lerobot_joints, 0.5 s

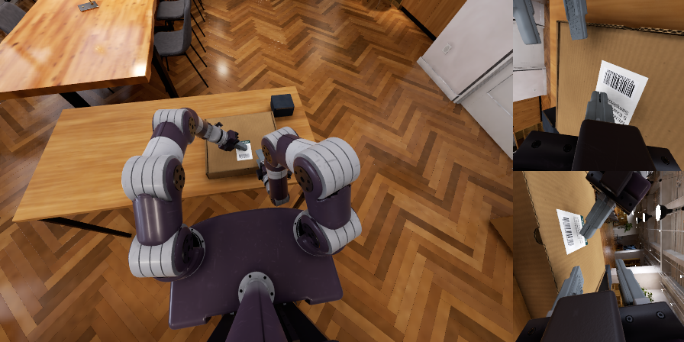R joints -20 34 81 83 8 -96 -87, 434 -85 128, 96 20 -19, 19 3 98, 52. L joints -7 54 34 61 -113 -49 -48, 516 -22 96, 0 -70 -71, 0 71 -70, 0. Torso joints 783. Base. Camera 5 -9 839, 45 -7 -89, -14 -99 0
{"right_j1.pos": -20.4, "right_j2.pos": 33.8, "right_j3.pos": 80.9, "right_j4.pos": 82.9, "right_j5.pos": 8.5, "right_j6.pos": -96.4, "right_j7.pos": -86.8, "right_grip.pos": 55, "left_j1.pos": -6.8, "left_j2.pos": 54.0, "left_j3.pos": 34.2, "left_j4.pos": 60.7, "left_j5.pos": -112.8, "left_j6.pos": -49.3, "left_j7.pos": -47.6, "left_grip.pos": 0, "t1.pos": 783.3, "forward.pos": 0.0, "left.pos": 0.0, "turn_left.pos": 0.0}

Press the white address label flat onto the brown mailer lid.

{"right_j1.pos": 8.3, "right_j2.pos": 28.2, "right_j3.pos": 80.8, "right_j4.pos": 89.2, "right_j5.pos": -24.3, "right_j6.pos": -93.7, "right_j7.pos": -97.6, "right_grip.pos": 77, "left_j1.pos": -6.7, "left_j2.pos": 57.1, "left_j3.pos": 34.1, "left_j4.pos": 58.7, "left_j5.pos": -112.2, "left_j6.pos": -49.1, "left_j7.pos": -48.6, "left_grip.pos": 5, "t1.pos": 783.2, "forward.pos": 0.2, "left.pos": -0.1, "turn_left.pos": 0.0}
